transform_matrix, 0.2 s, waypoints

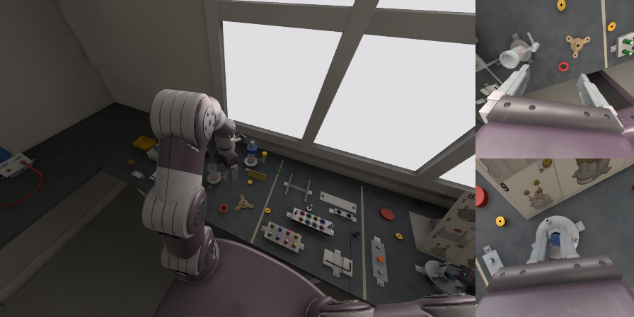R 418 -644 73, 48 -14 -86, -28 -96 -1, 23. L 392 258 222, -1 0 -100, -54 -84 0, 94. Base. Camera 13 31 794, 60 28 -75, 42 -91 0
right matrix: 0.828 -0.285 0.484 0.418 -0.249 -0.959 -0.138 -0.644 0.503 -0.007 -0.864 0.073; gripper: 0.023
left matrix: 0.839 -0.544 -0.008 0.392 -0.544 -0.839 0.002 0.258 -0.008 0.002 -1.000 0.222; gripper: 0.094
base: 0.000 0.000 0.000

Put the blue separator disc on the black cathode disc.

right matrix: 0.833 -0.277 0.478 0.419 -0.243 -0.961 -0.134 -0.643 0.497 -0.004 -0.868 0.072; gripper: 0.021
left matrix: 0.839 -0.544 -0.008 0.392 -0.544 -0.839 0.002 0.258 -0.007 0.002 -1.000 0.222
